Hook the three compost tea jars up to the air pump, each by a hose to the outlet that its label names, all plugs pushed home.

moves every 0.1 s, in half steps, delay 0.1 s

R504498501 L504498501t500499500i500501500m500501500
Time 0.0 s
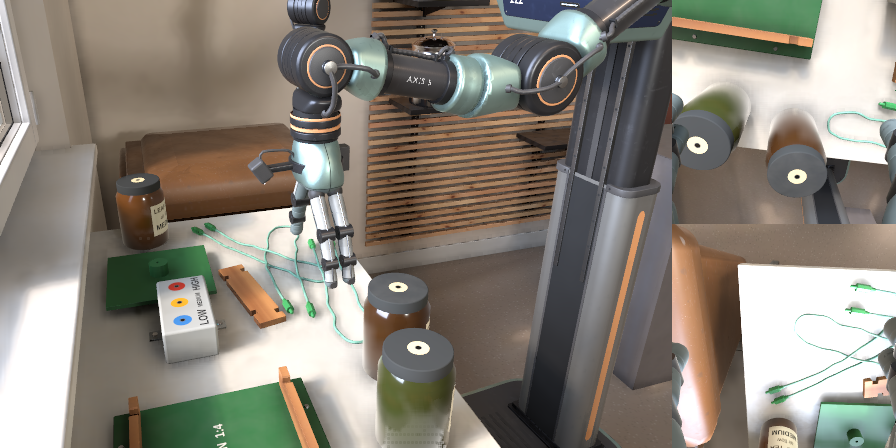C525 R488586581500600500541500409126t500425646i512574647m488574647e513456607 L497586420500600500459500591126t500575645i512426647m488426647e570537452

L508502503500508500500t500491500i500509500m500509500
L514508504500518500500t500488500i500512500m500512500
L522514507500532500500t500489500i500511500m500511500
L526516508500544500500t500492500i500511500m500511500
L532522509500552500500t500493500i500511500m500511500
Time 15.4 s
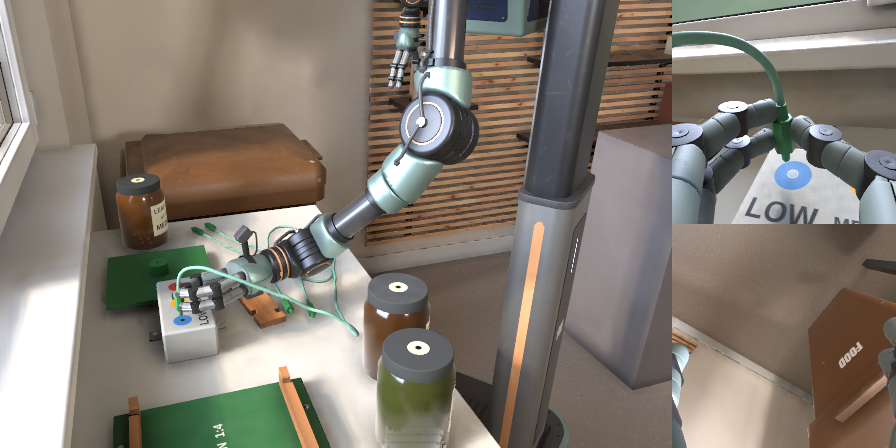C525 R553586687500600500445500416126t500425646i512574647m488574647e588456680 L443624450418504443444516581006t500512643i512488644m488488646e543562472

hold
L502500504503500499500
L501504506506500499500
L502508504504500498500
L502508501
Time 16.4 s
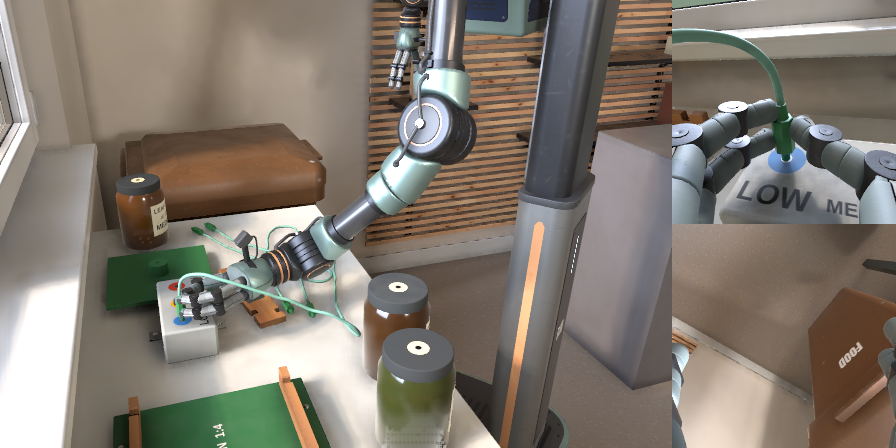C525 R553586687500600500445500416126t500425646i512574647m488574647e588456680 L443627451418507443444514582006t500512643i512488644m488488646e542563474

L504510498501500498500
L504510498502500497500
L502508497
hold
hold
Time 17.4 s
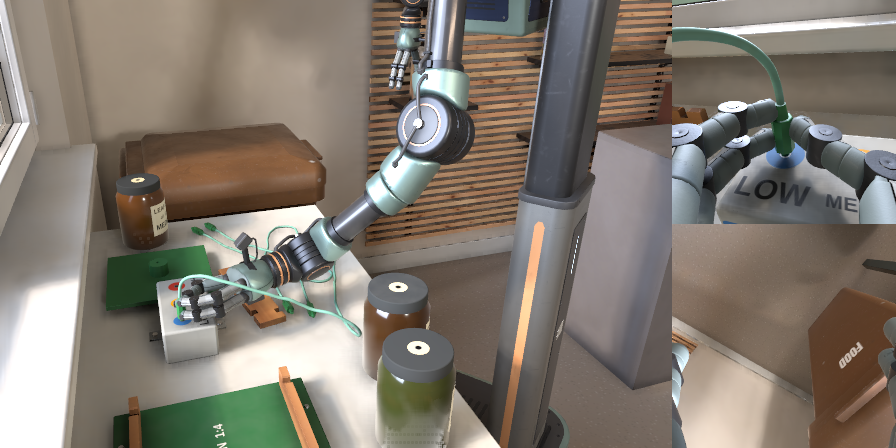C525 R554586687500600500445500416126t500425646i512574647m488574647e588456680 L443628451418508443444514582006t500511643i512488644m488488646e541563475

L506520494503498495500
L504524493
L506528492504500493500
L507532493
hold
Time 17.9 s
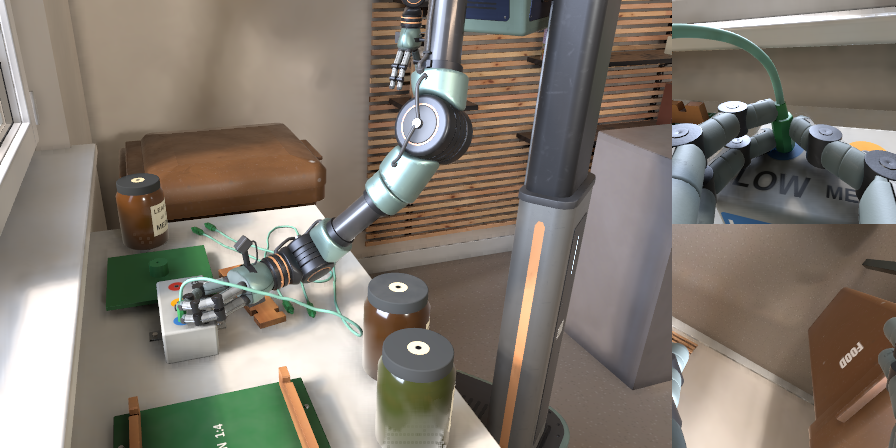C525 R554587688500600500445499416126t500425646i512574647m488574647e588457680 L443630451418509443445514582006t500511643i512488644m488488646e540564476

L507524493
hold
hold
L505510496501498498500t500474484i500519491m500525487
L504500498498500503500t500486493i500510496m500513493
L501496498498500503500t500502501i500498501m500499499
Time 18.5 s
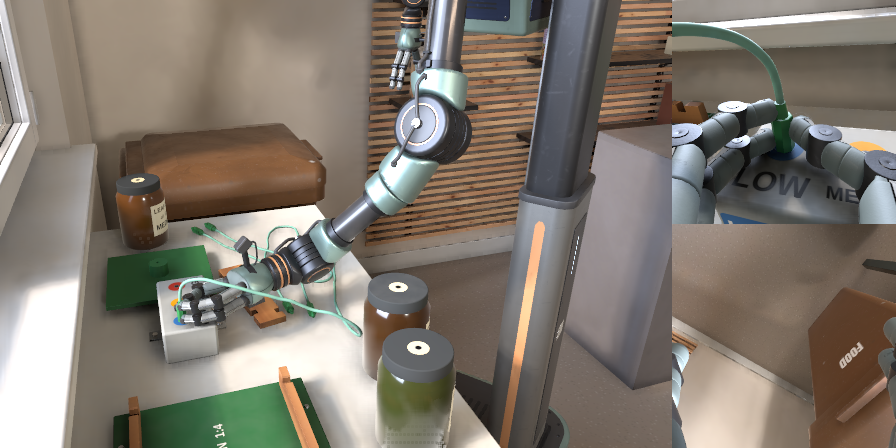C525 R554587688500600500445500416126t500425646i512574647m488574647e588457680 L443630451418509443444514582006t500511643i512488645m488488646e540564476

L506494502t500508502i500494502m500494500
L524488514t500509503i500493502m500493501
L544482527503498502500t500508502
L548478529514488512500t500503500i500498500m500498500
L537476520527476525500t500499500
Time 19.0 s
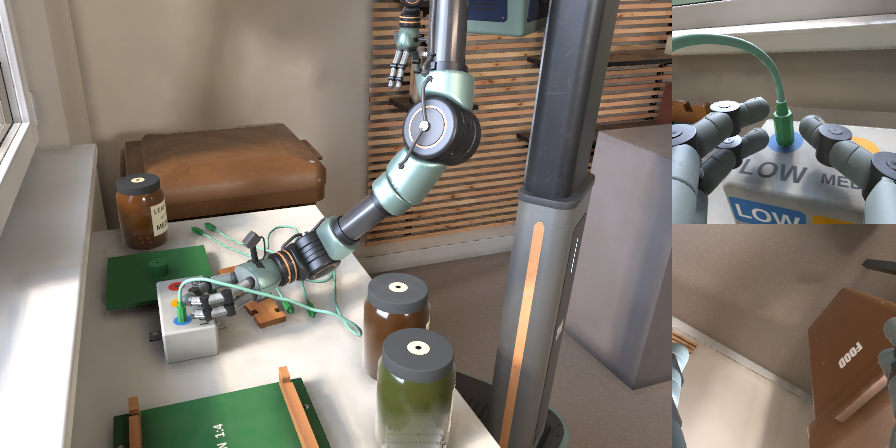C525 R553586687500600500445500416126t500425646i512574647m488574647e588456680 L448628454419507442444513582021t500520646i512481647m488481647e546564474

L526480515534470532500
L521484512537468531500t500499500
L522486510537466531500
L523490508536466533500
L523492505536466533500
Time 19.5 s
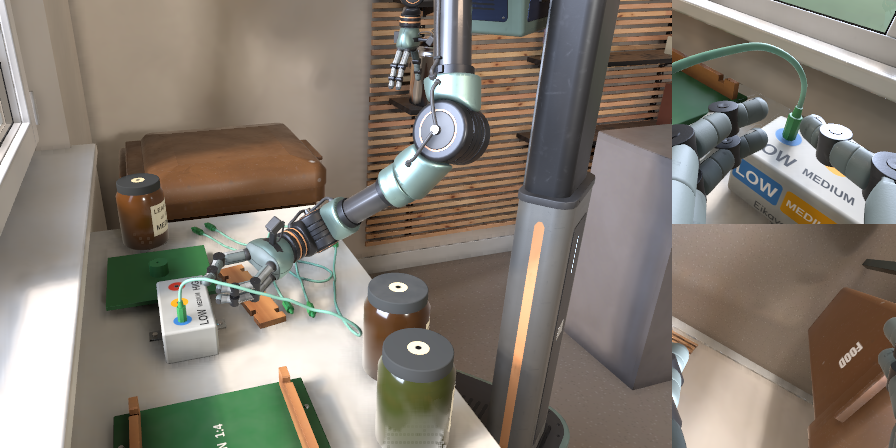C525 R553586687500600500445500416126t500425646i512574647m488574647e588456680 L456623458434508425426474562021t500520646i512481646m488482646e548566479

L518494505534468532500
L517498507533466534500
L517500507533464534500
L516500505533466534500
L515500503533466534500
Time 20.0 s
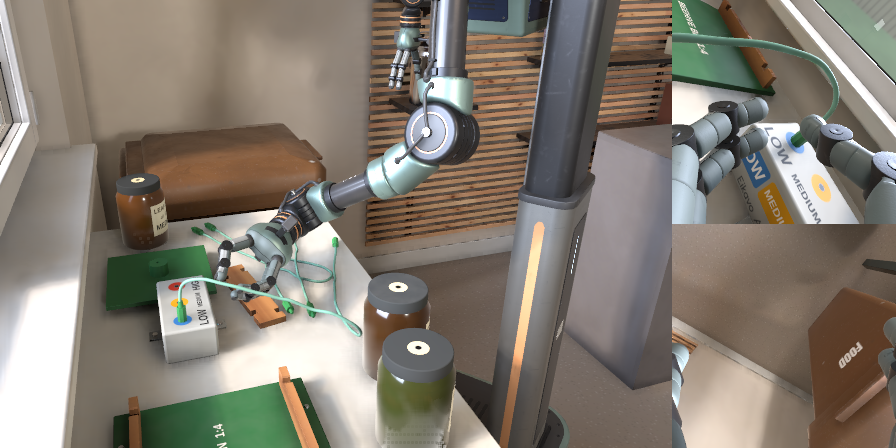C525 R553586687500600500445500416126t500425646i512574647m488574647e588456680 L461623460457517411427436524021t500520646i512481646m488482646e545567483

L514502504530464534500
L516504505530464534500
L516506505530464534500
L514504504529462536500
L513506506527462535500
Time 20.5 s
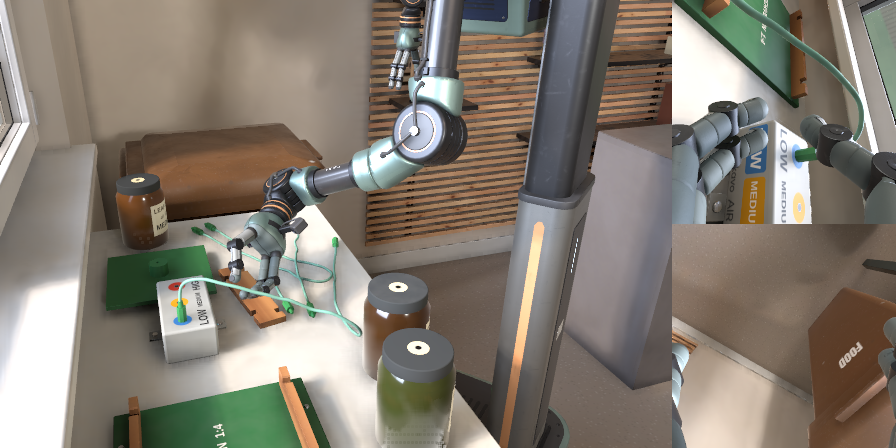C525 R553586687500600500445500416126t500425646i512574647m488574647e588456680 L465624462478533408451415481021t500520646i512481646m488482646e540567483

L514508507527462535500
L513508509527462535500
L512508508526460534500
L512506508526460534500
L512508510524460533500
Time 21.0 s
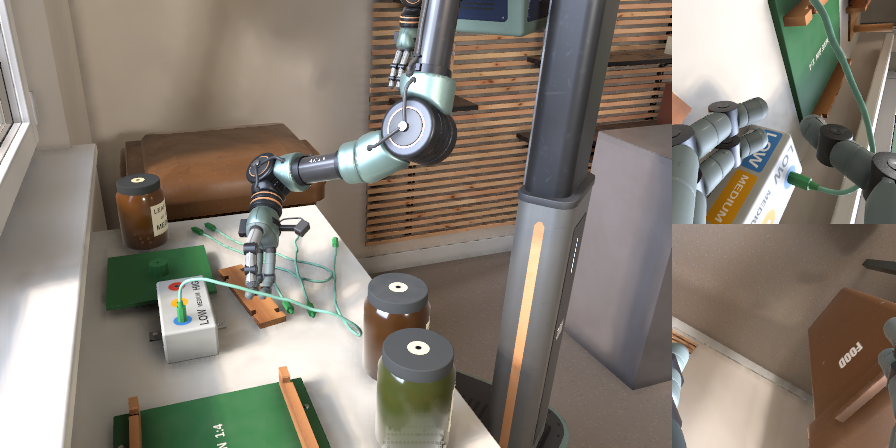C525 R553586687500600500445500416126t500425646i512574647m488574647e588456680 L469627464495550413488414451021t500520646i512481646m488482646e536565480

L513508509524458533500
L512508510523458534500
L512510510522458532500
L511510512522456532500
L510508514522456532500
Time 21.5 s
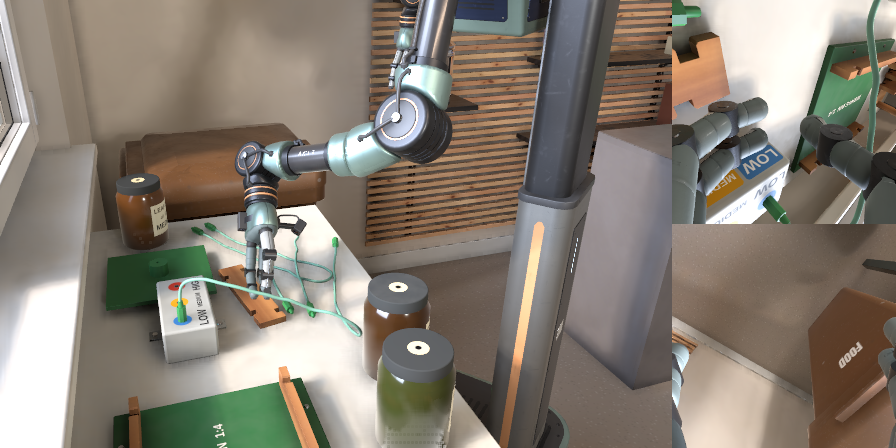C525 R553586687500600500445500416126t500425646i512574647m488574647e588456680 L472630467509569429539432438021t500520646i512481646m488482646e532561473

L512506515521456530500
L512506515521454530500
L512506515522452529500
L511506517522452529500
L509506515520452528500
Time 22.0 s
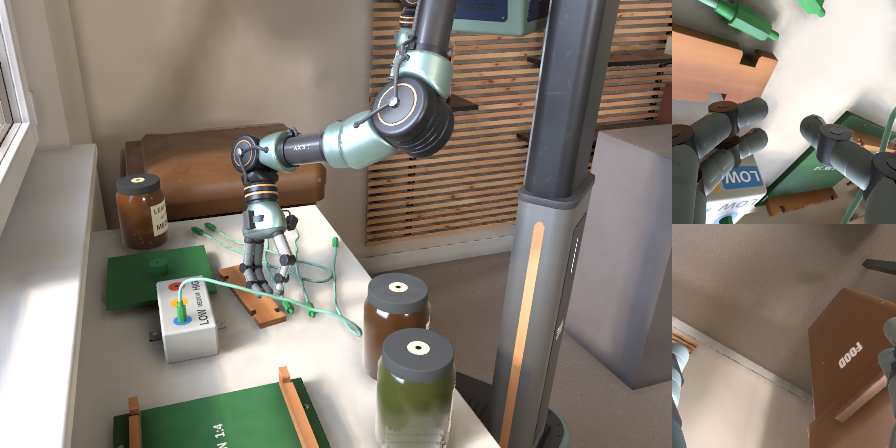C525 R553586687500600500445500416126t500425646i512574647m488574647e588456680 L475633472513585448578460453021t500520646i512481646m488482646e531555463

L509504515520452525500
L511502517521452523500
L510500518522450522500
L510500518522448522500
L510500518520448520500
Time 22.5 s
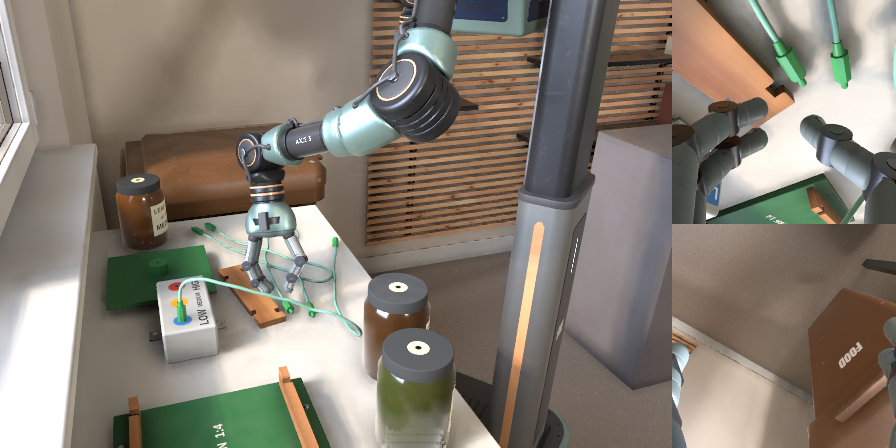C525 R553586687500600500445500416126t500425646i512574647m488574647e588456680 L477634478510595471598486488021t500520646i512481646m488482646e530545453

L508500517519450518500
L506498516520454513500
L507498514517460511500
L507498512513468509500
L504498508509478504500
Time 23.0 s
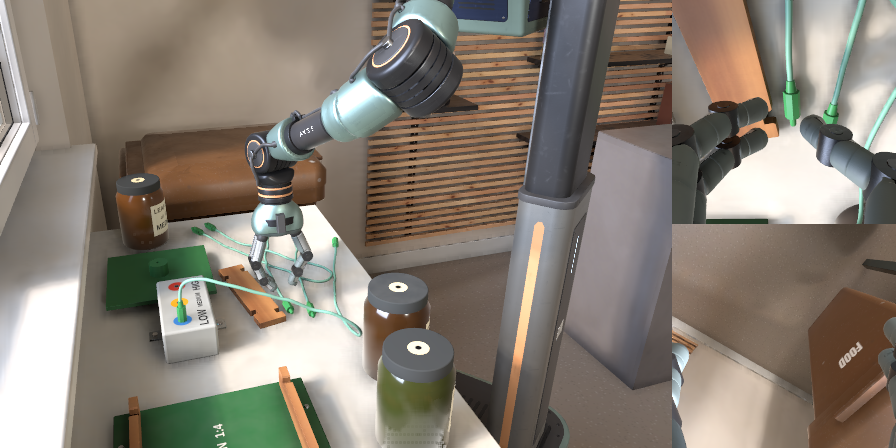C525 R553586687500600500445500416126t500425646i512574647m488574647e588456680 L479634483504599491595499531021t500520646i512481646m488482646e528534445

L502496504506490502500
L502498501502496501500
L503498499
hold
L502500501
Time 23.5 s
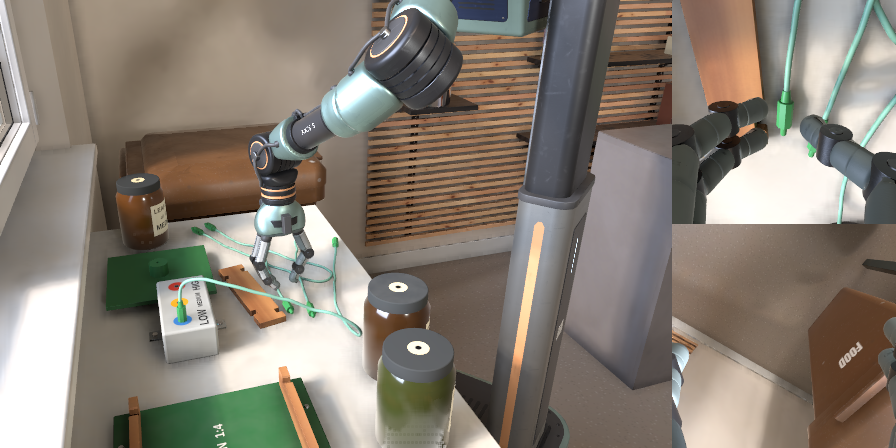C525 R553586687500600500445500416126t500425646i512574647m488574647e588456680 L479634484502600495591500541021t500520646i512481646m488482646e527531444

L501514517500502500500
L500530533
L500538536
L500536526
L503528514
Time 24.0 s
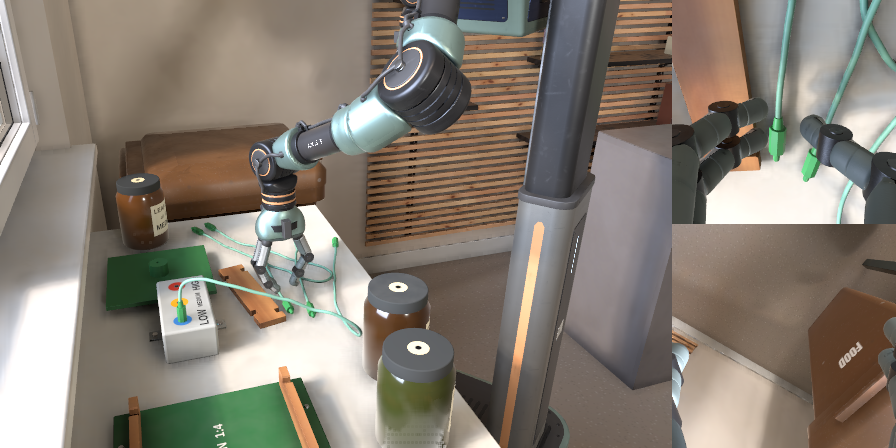C525 R553586687500600500445500416126t500425646i512574647m488574647e588456680 L479640490503600495592499540021t500520646i512481646m488482646e533543451

L504518505
L507512500
L512508503
L516502505
L517500507
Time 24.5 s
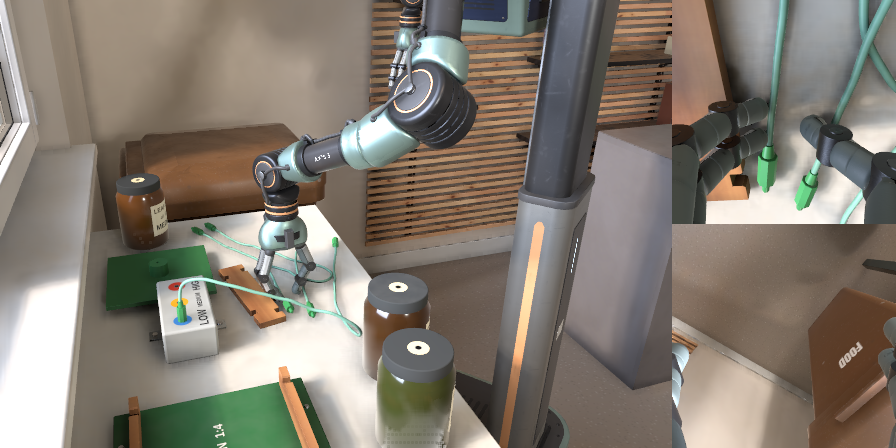C525 R553586687500600500445500416126t500425646i512574647m488574647e588456680 L480645492503600495592500540021t500520646i512481646m488482646e537549456

L514500504
L509496501
L504484491
L502472479
L504462469
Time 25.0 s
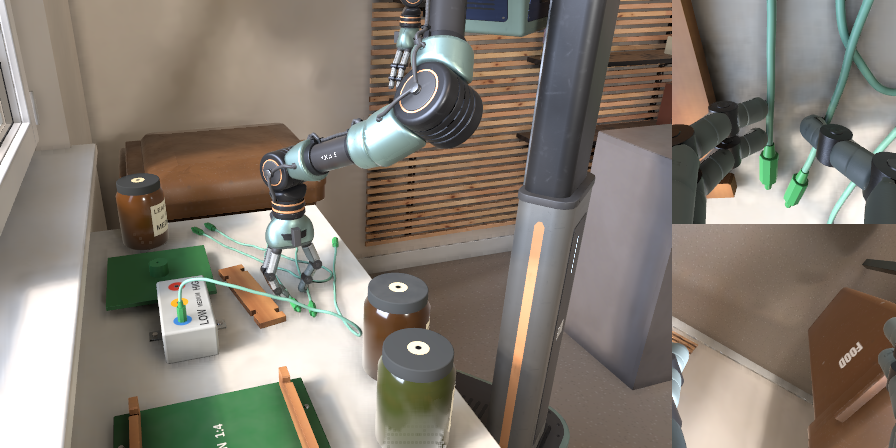C525 R553586687500600500445500416126t500425646i512574647m488574647e588456680 L482644492502600495592500540021t500520646i512481646m488482646e538548454

L509460461
L512470467
L509482479
L507490490
hold
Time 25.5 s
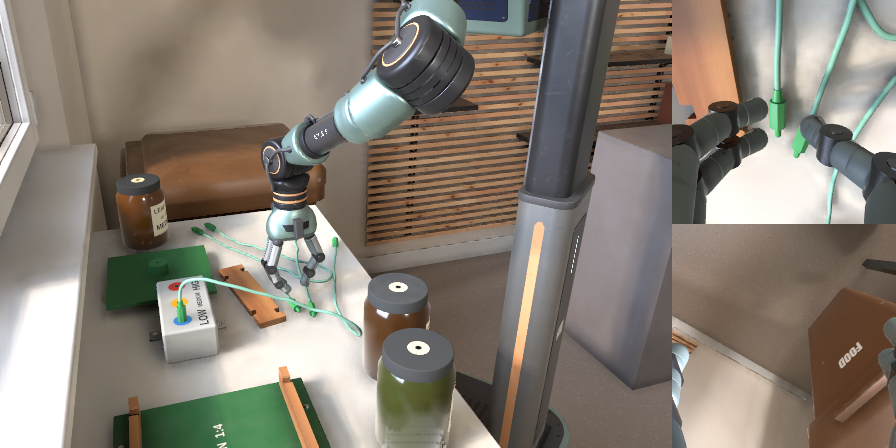C525 R553586687500600500445500416126t500425646i512574647m488574647e588456680 L484637485502600495592500540021t500520646i512481646m488482646e531532444

hold
hold
hold
hold
L498510496500496500500
L496522495500494500500
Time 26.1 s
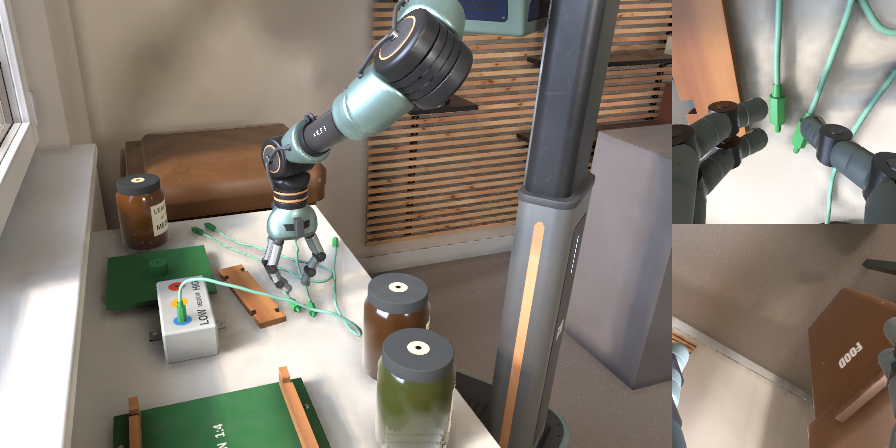C525 R553586687500600500445500416126t500425646i512574647m488574647e588456680 L484636484503600495592500540021t500520646i512481646m488482646e530531443

L498530496500494500500
L499534497
L501538498
L503538499
L503522499
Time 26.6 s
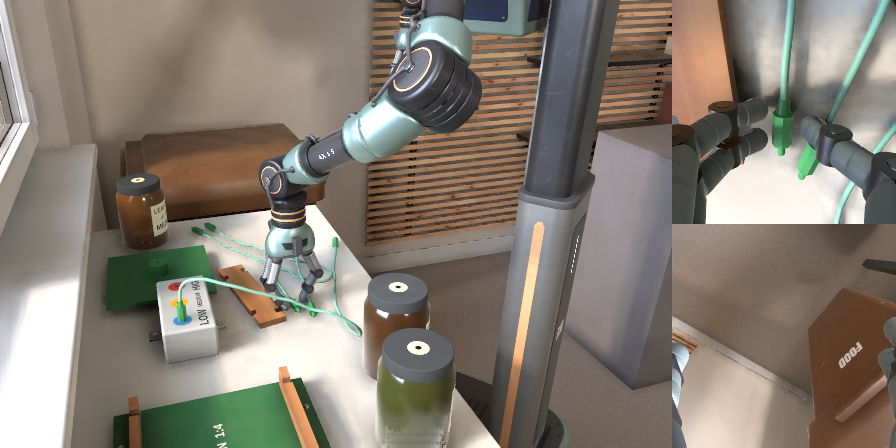C525 R553586687500600500445500416126t500425646i512574647m488574647e588456680 L483645483503600495590499543021t500520646i512481646m488482646e536541449

hold
Lt500497499i500501500m500503499
Lt500492497i500505499m500507498
Lt500485494i500511497m500512496
Lt500477489i500519494m500518493
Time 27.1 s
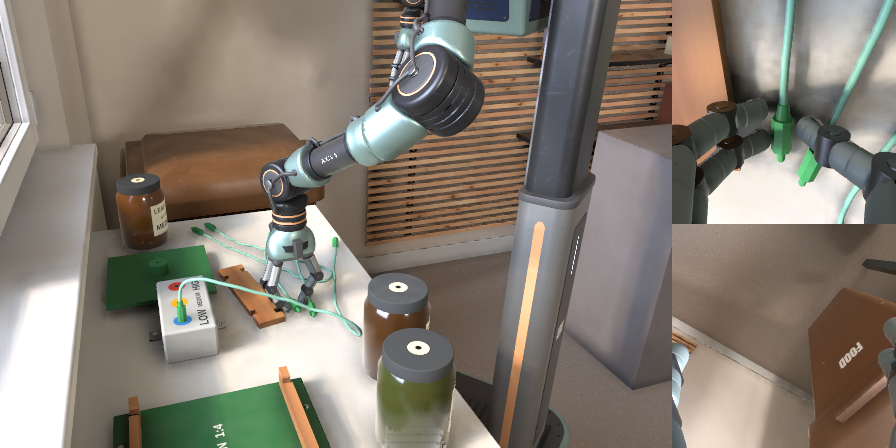C525 R554586687500600500445500416126t500425646i512574647m488574647e588457680 L483646484502600495590500543013t500515643i512483644m488485645e537543450

Lt500473484i500522491m500523489
L506508499i500521491
Lm500523489
Lt500475485
hold
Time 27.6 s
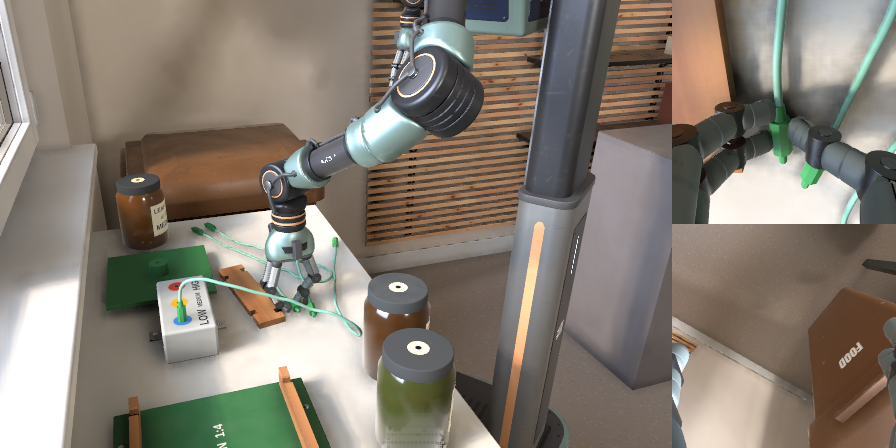C525 R554586687500600500445500416126t500425646i512574647m488574647e588456680 L483646483502600495590500543006t500510642i512487643m488486644e537543450

L506504499
L503482499503498499500
L493458503507496504500
L470444513519494515500
L449446524534490525500
L441460524541486529500
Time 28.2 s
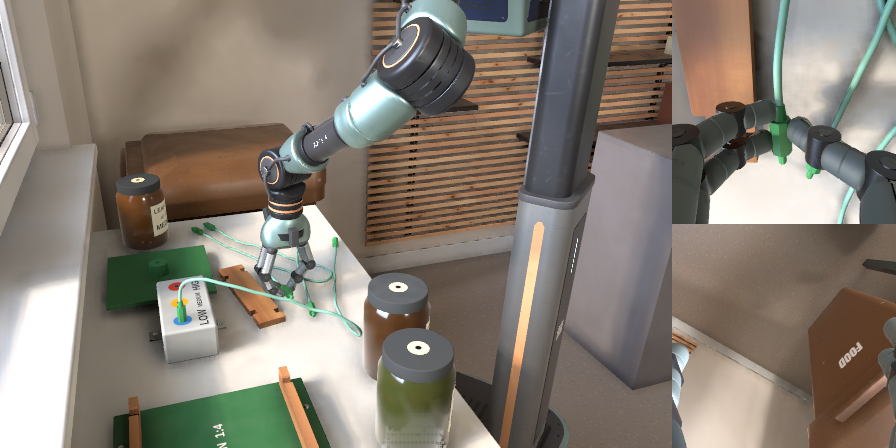C525 R553586687500600500445500416126t500425646i512574647m488574647e588456680 L478638485495600504589503546006t500510642i512487644m488486645e532534444

L442474519542484530500
L447484511541484532500
L455484504539482535500
L461482498535480538500
L467478495532478538500
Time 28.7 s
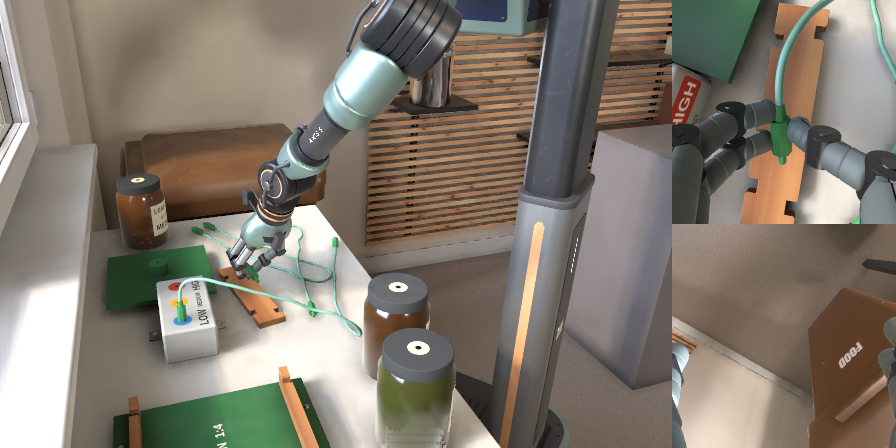C525 R553586687500600500445500416126t500425646i512574647m488574647e588456680 L463632490464586536579508561006t500510642i512487644m488486645e526521439

L474478495526480534500
L481480492519482529500
L481480492516480527500
L479478488517476533500
L477474487519472537500
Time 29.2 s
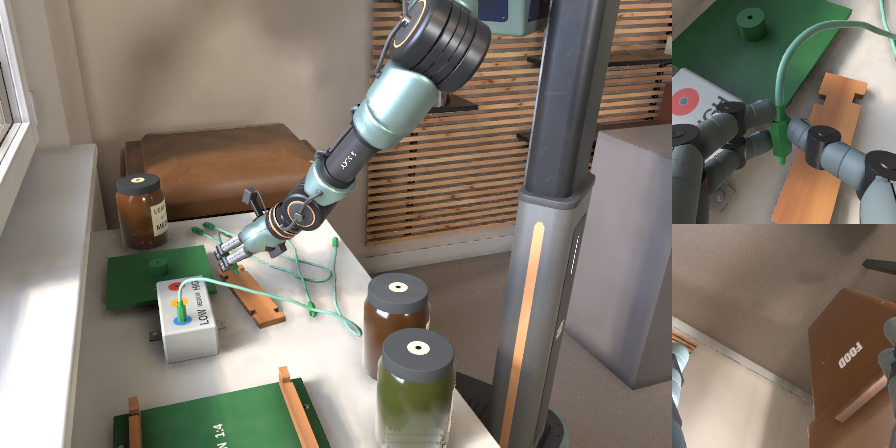C525 R553586687500600500445500416126t500425646i512574647m488574647e588456680 L455626488434563542562514577006t500510642i512487644m488486645e535525439

L477472485518468538500
L473472482515466539500
L473476480513464538500
L470484480513462535500
L464492479513460535500
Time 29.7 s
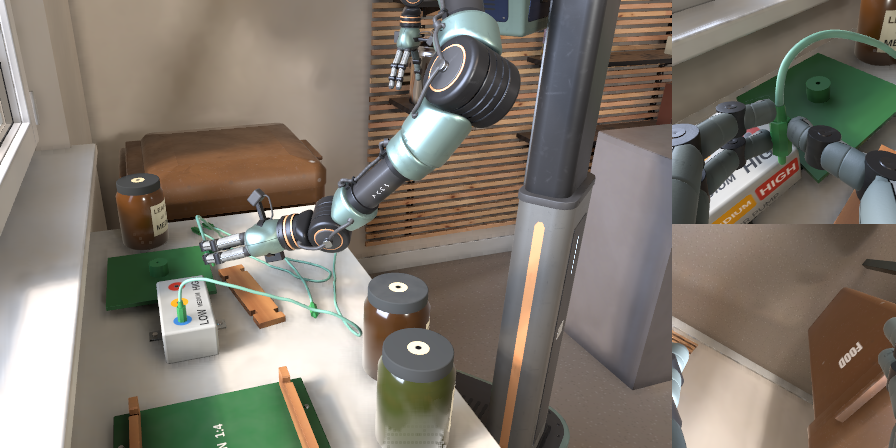C525 R554586687500600500445500416126t500425646i512574647m488574647e588456680 L447619482407530523530518594006t500510642i512487644m488486645e547539446

L462500477511460531500
L463512480510462525500
L462520485510466521500
L467524492506480513500
L475526498
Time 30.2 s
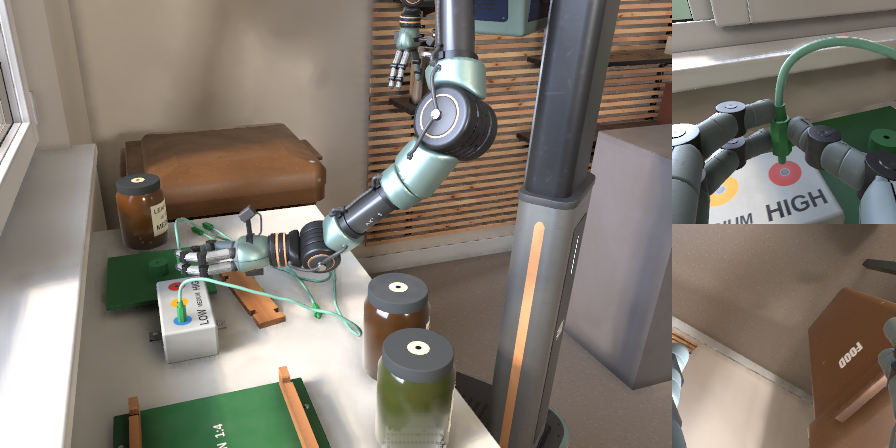C525 R553586687500600500445500416126t500425646i512574647m488574647e588456680 L437621477400505493493512599006t500510642i512487644m488486645e547558465

L487518498
hold
hold
L502498497
hold
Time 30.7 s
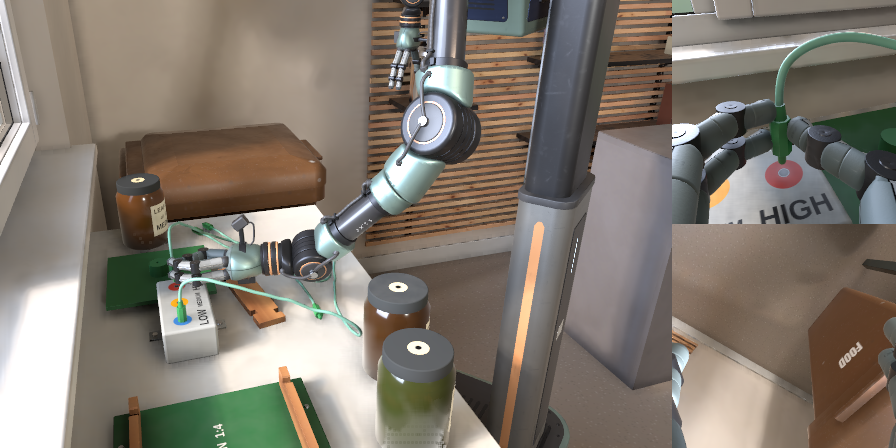C525 R553586687500600500445500416126t500425646i512574647m488574647e588456680 L434625477400504492492512599006t500510642i512487644m488486645e543562471

hold
hold
hold
hold
L503504499504500501500
L503510499508500503500
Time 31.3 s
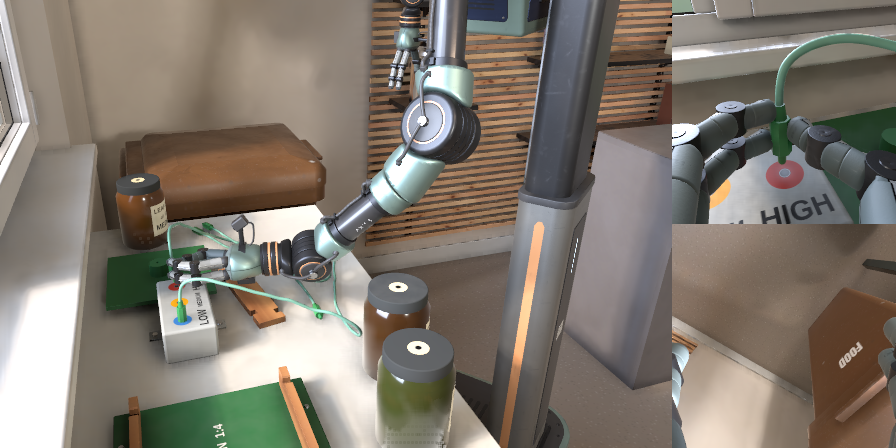C525 R553586687500600500445500416126t500425646i512574647m488574647e588456680 L434625476400504492492512599006t500510642i512487644m488486645e543562471

L503510499
L503508499
L502508501
L503510499
L504510498
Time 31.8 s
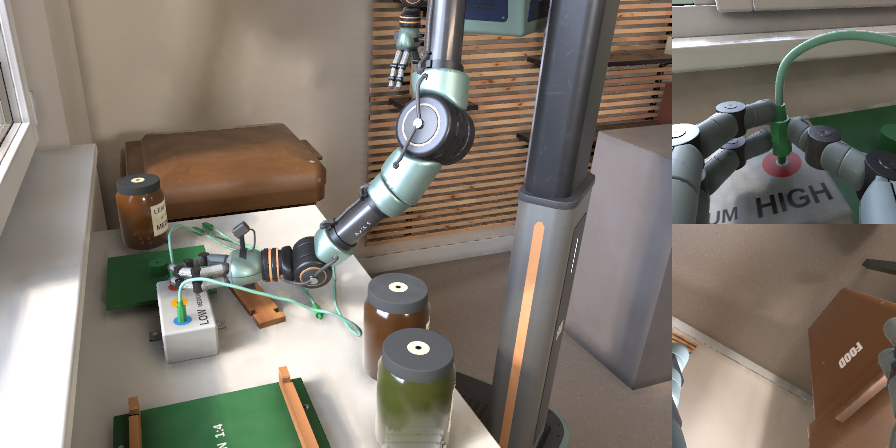C525 R553586687500600500445500416126t500425646i512574647m488574647e588456680 L434627477400503492492509599006t500510642i512487644m488486645e541563474

L502512497501500496500
L502512497
hold
hold
L502510497501498498500
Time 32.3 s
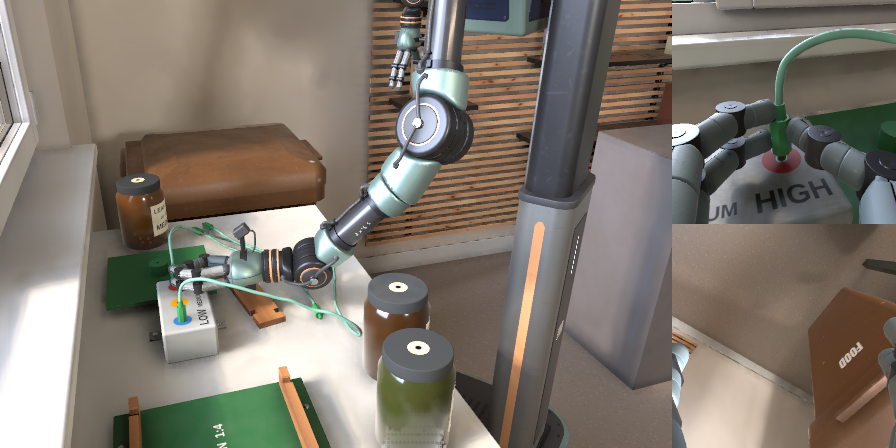C525 R554586687500600500445500416126t500425646i512574647m488574647e588456680 L434628477400504492492509599006t500510642i512487644m488486645e541563475

hold
hold
hold
L503512495501500496500
L504518493
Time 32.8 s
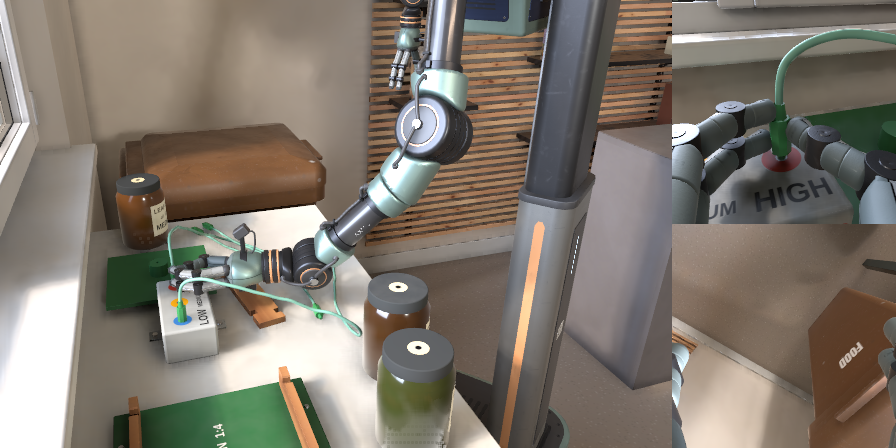C525 R554586687500600500445500416126t500425646i512574647m488574647e588457680 L434628477400504491492509599006t500510642i512487644m488486645e541564475

L504524493502500494500
L506528492500500493500
L507534490501500491500
L507538490
L508536491501498491500
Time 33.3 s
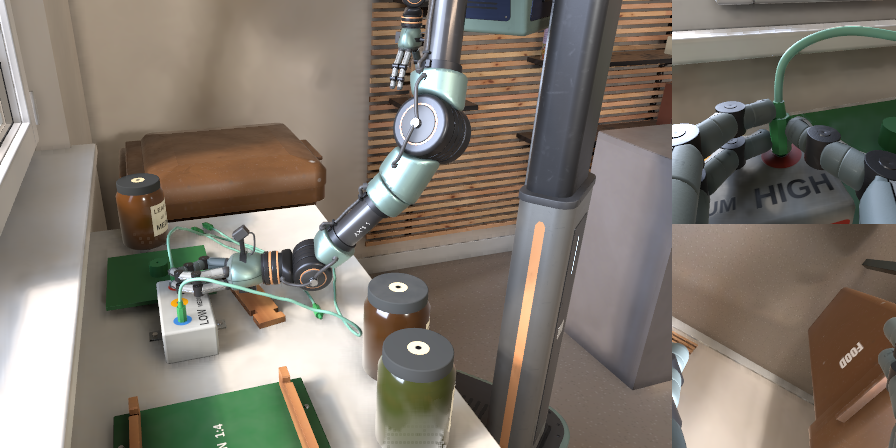C525 R554586688500600500445499416126t500425646i512574647m488574647e588456680 L434630476400505492492509599006t500510642i512487644m488486645e539564476

hold
L504528491
hold
L503526492i500521490m500524488
L501514496501500498500t500483491i500516494m500518493
L499500497501500503500t500497500i500504500m500506499
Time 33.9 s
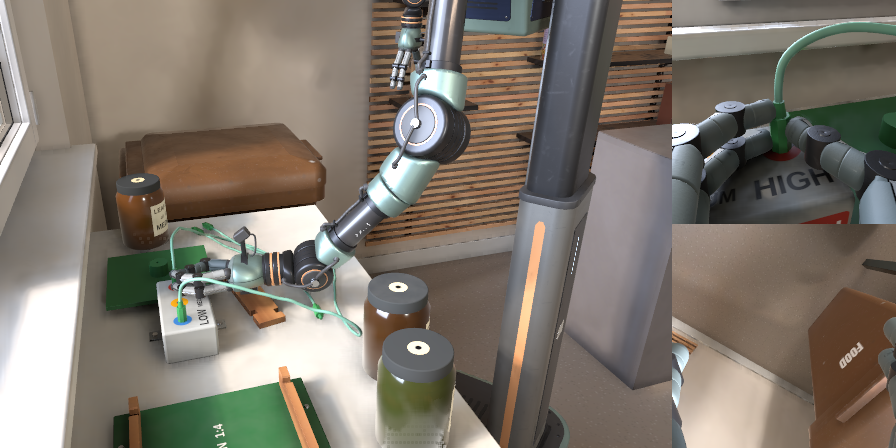C525 R554586687500600500445499416126t500425646i512574647m488574647e588456680 L435630477401505491492509599006t500510642i512487644m488486645e539564477

L498496499501500503500t500508503i500495502m500497501
L501494498t500510503i500494502m500496501
L521490502t500510503i500494502m500495501
L550482504t500505502i500497501
L581468508496502499500m500499500
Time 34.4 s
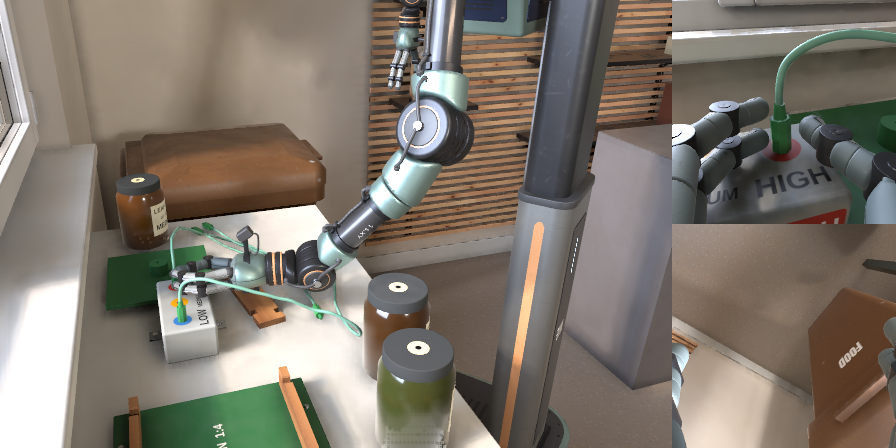C525 R553586687500600500445500416126t500425646i512574647m488574647e588456680 L437629477400504491492509599021t500520645i512481647m488482647e542564475

L593456511489506498500t500499500
L574464518476514496500
L544478527464522493500
L527488532457526493500
L523488534454528494500
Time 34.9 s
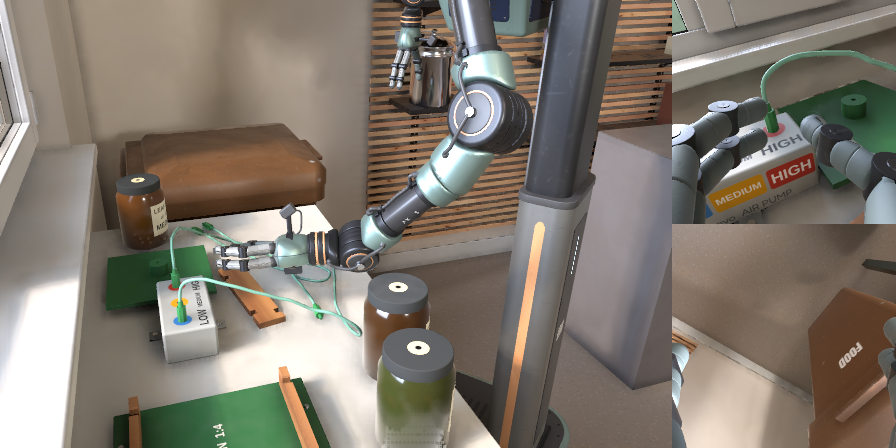C525 R554586687500600500445500416126t500425646i512574647m488574647e588456680 L455621483400508502504529596021t500520646i512481647m488481646e559555463

L525488538456528495500
L525488538457528496500
L522488536462526496500
L516490530468524498500
L512494522476518501500
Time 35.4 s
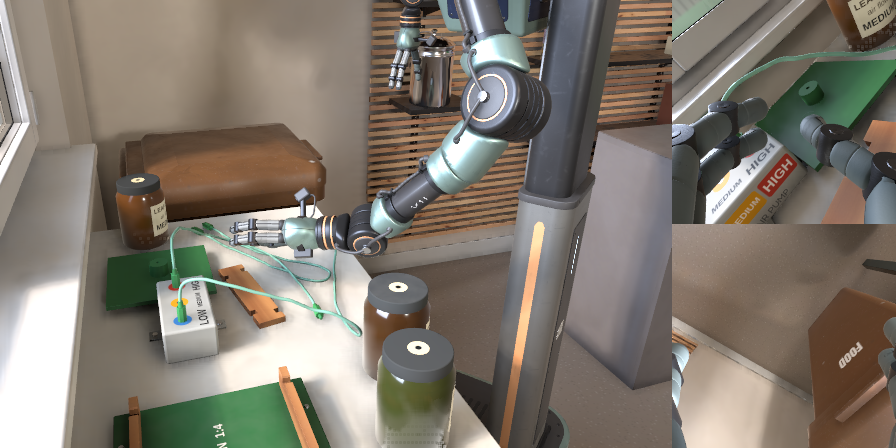C525 R554586687500600500445500416126t500425646i512574647m488574647e588456680 L460619492403516520526560576021t500520646i512481647m488481646e562548456

L509498515483512501500
hold
L502498501497502501500
hold
hold
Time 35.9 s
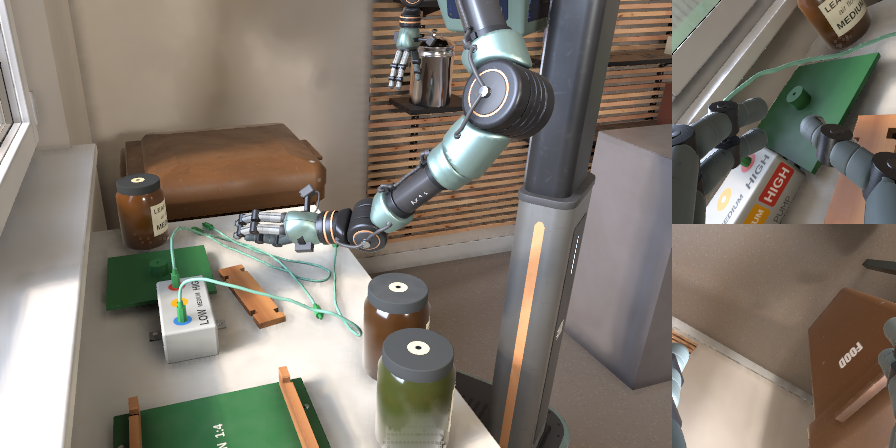C525 R553586687500600500445500416126t500425646i512574647m488574647e588456680 L462618496406520527533570563021t500520646i512481647m488481646e562547455

B501500499
B505496489
B512491473
B518487460
B519486458
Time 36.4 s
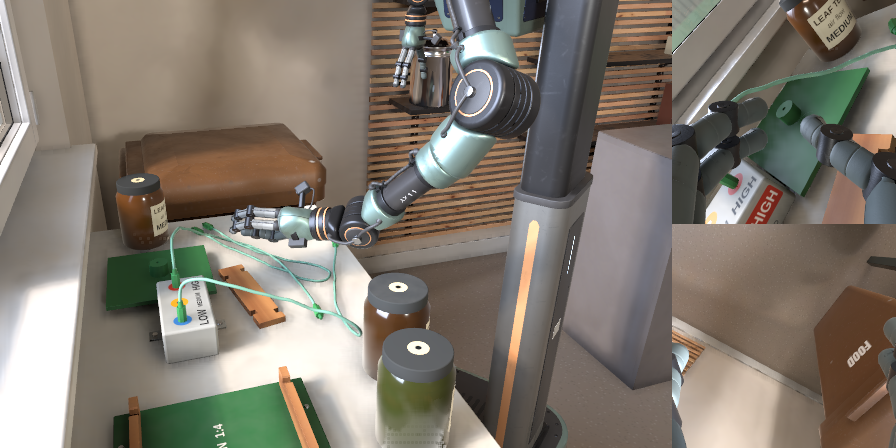C525 R559585691500600500441500419126t500425646i512574647m488574647e592456682 L458618505407519532536570562021t500520646i512481647m488481646e558547458

B514489469
hold
hold
hold
hold
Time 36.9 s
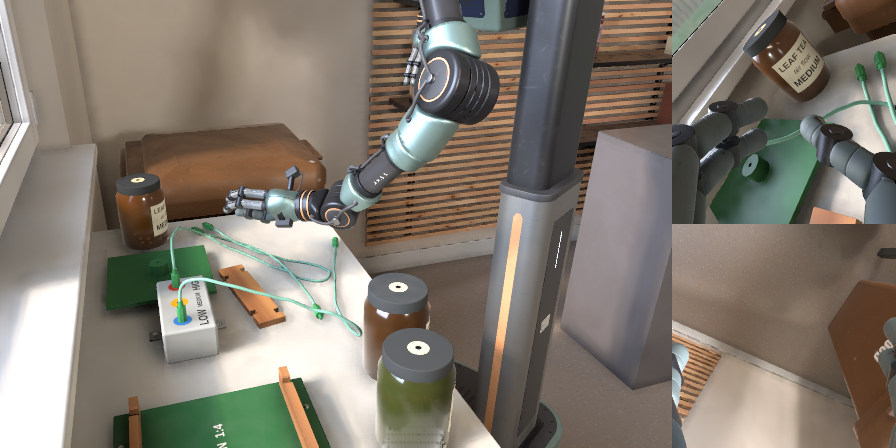C525 R568587701500600499435499424126t500425646i512574647m488574647e602456689 L453618523410520538540570559021t500520646i512481647m488481646e547546469

hold
hold
hold
hold
hold
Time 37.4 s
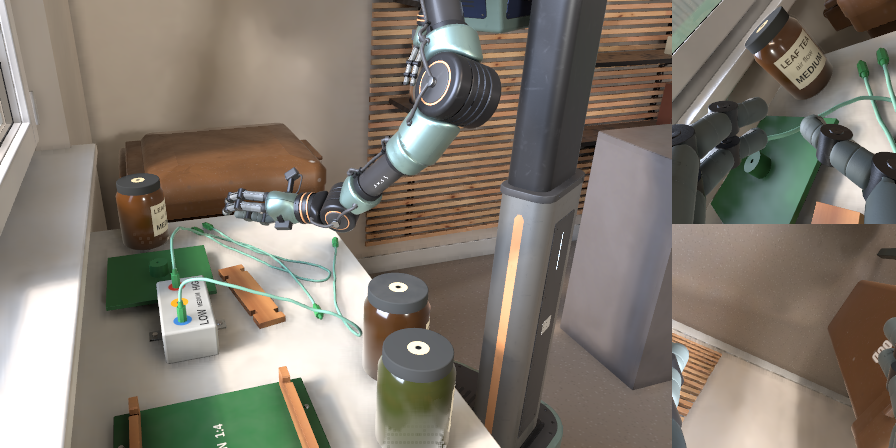C525 R567587701500600500436500424126t500425646i512574647m488574647e601456688 L453618522410520538540570559021t500520646i512481647m488481646e547547468

hold
L498504506489506502500
L493510522477514506500
L490514534466520508500
L489518538457524510500
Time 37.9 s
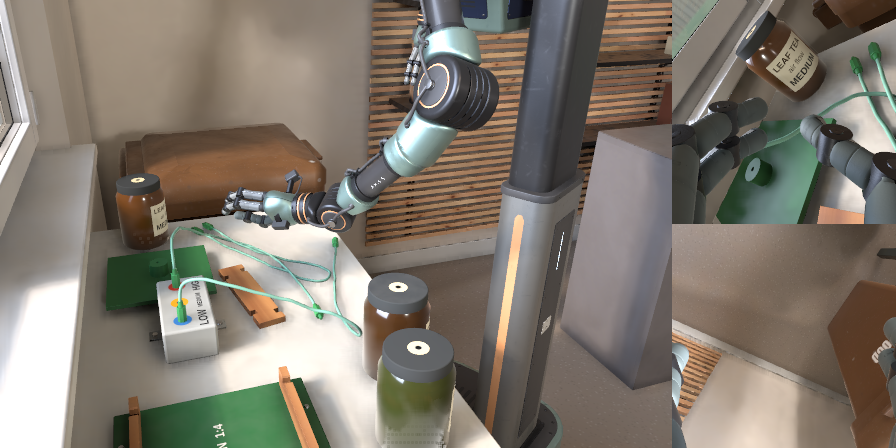C525 R567586700500600500436500424126t500425646i512574647m488574647e601456689 L452620525412522542542577548021t500520646i512481647m488481646e547547469

L490520541453526512500
L489520538455528514500
L489520538454528515500
L489520538454526515500
L491520539454526515500
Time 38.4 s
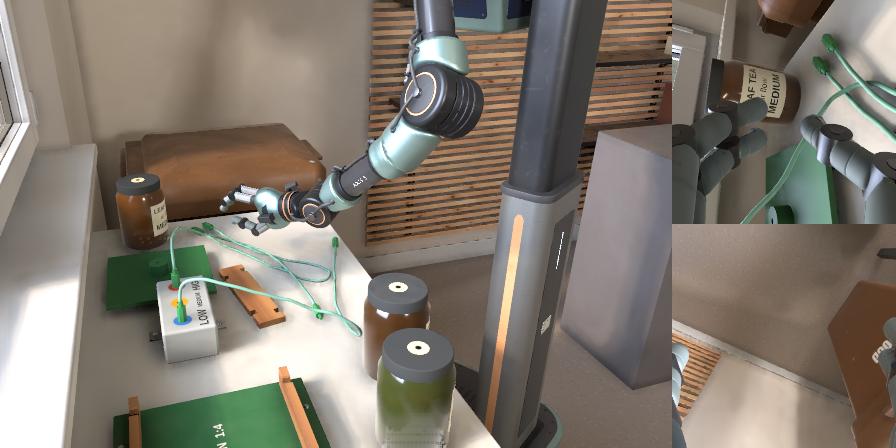C525 R567586700500600500436500424126t500425646i512574647m488574647e601456689 L449626536420531551537593501021t500520646i512481647m488481646e543552473

L488518540454528515500
L489516538456528516500
L489516536456528516500
L489516536456528516500
L487516537456528516500
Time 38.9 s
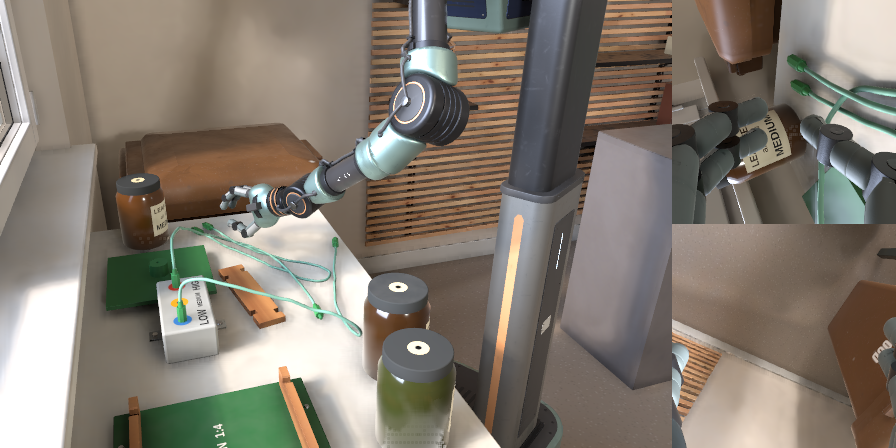C525 R567586700500600500436500424126t500425646i512574647m488574647e601456689 L446631546427541555519589459021t500520646i512481647m488481646e539556478

L487514537456528516500
L487512537454530515500
L487510534456528512500
L484508535456530509500
L481506533453530505500
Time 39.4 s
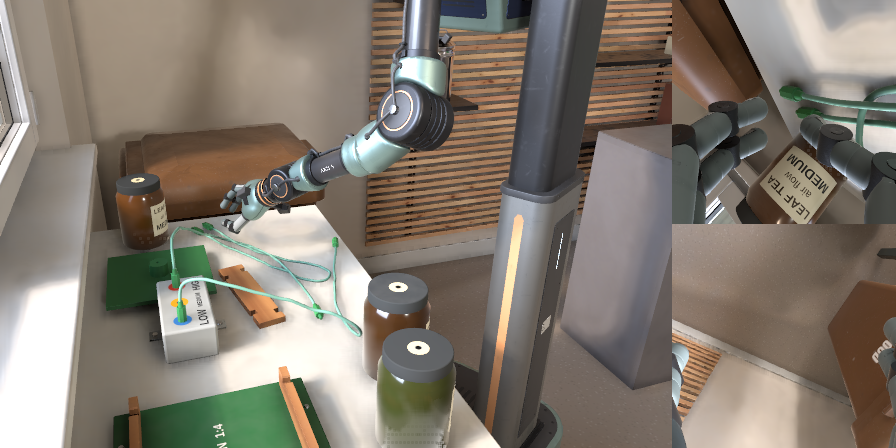C525 R567586700500600500436500424126t500425646i512574647m488574647e601456689 L442636557436556552490561422021t500520646i512481647m488481646e535561485

L477506531453530502500
L474504528453530498500
L473502526455530492500
L475498520457532486500
L475496512459532482500
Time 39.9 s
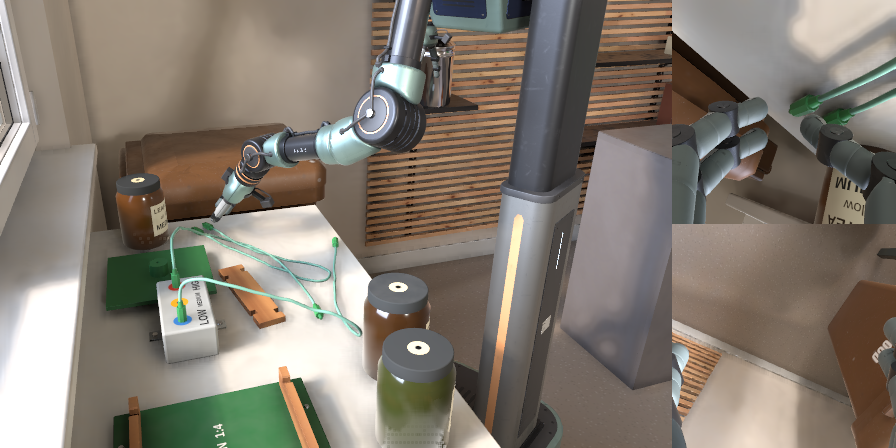C525 R567586700500600500436500424126t500425646i512574647m488574647e601456689 L435638565451577540466525410021t500520646i512481647m488481646e525565495

L476494508459532478500
L478494505461532476500
L480492501462532477500
L483490496463532476500
L487486494469532475500
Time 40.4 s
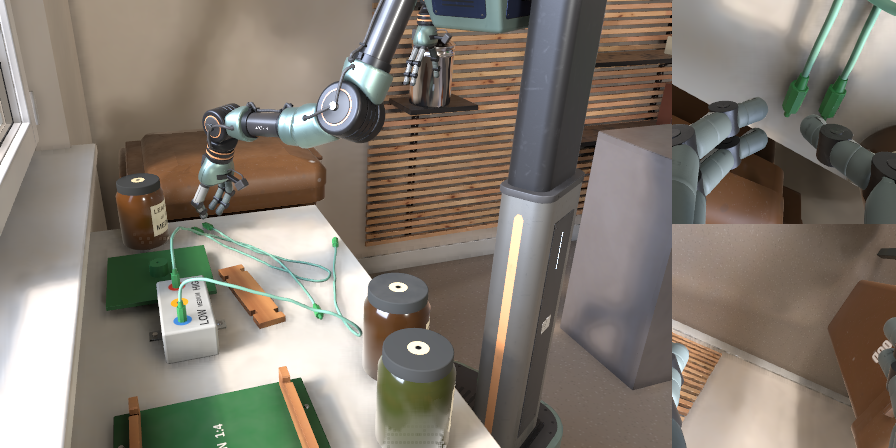C525 R567586700500600500436500424126t500425646i512574647m488574647e601456689 L429637566477595519442503419021t500520646i512481647m488481646e510565510

L490486493474528478500
L494486494482520483500
L499488494489514488500
L501494496493508493500
hold
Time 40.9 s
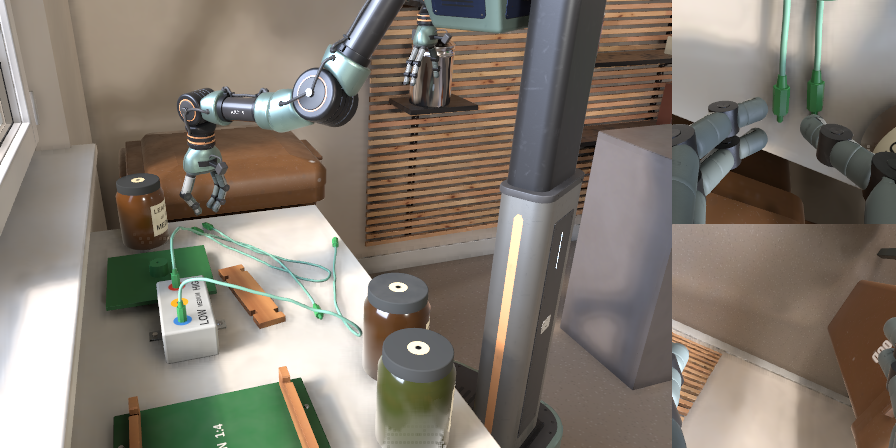C525 R567586700500600500436500424126t500425646i512574647m488574647e601456689 L427634564496600505427500432021t500520646i512481647m488481646e498562522

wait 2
L501498498
L501500498
L507516497497500498500
L511532498493498496500
L508538498495498497500
